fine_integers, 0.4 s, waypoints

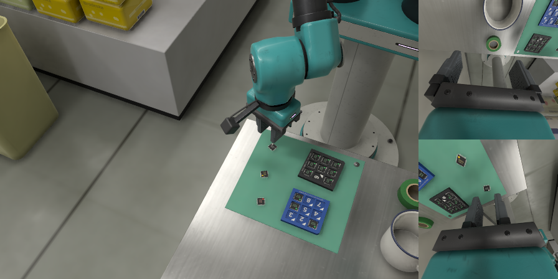R 637 -63 69, -4 1 -100, -27 -96 0, 26. L 655 271 200, 0 0 -100, 0 -100 0, 94. Camera 1093 120 710, -47 -36 -81, -52 85 -8
63697,-6302,6885,-31093,4199,718,2561,65478,27085,19976,31406,-11,19,9400

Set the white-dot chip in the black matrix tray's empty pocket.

63432,-5805,1185,-31012,4306,812,2561,65483,27088,19976,31402,-11,19,9400
